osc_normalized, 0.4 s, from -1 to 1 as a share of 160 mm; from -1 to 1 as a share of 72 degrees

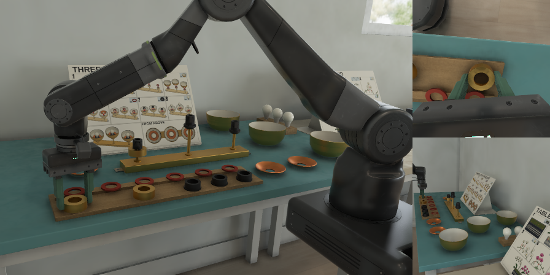R 349 579 29, 0 0 -100, -17 99 0, 51. Base. Camera -441 705 416, 83 -47 -29, -48 -88 6

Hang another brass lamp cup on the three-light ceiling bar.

[0.011, -0.012, 0.055, -0.004, 0.000, 0.000, 0.14, 0.000, 0.000, 0.000]
